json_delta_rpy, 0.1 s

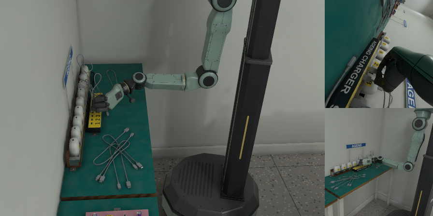R 630 256 76, 96 14 -26, -13 99 4, 0, tips 22 46 129, 25 64 131, 8 54 76, -14 52 68. Base. Camera 91 1732 1114, 11 -82 -56, -99 -16 4

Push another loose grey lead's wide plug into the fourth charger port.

{"arm": {"position": {"x": 0.8, "y": -0.1, "z": -1.1}, "thumb": {"thumb_x": 0.0, "thumb_y": 1.0, "thumb_z": 0.0}, "index": {"index_x": 0.4, "index_y": -1.8, "index_z": -0.8}}}
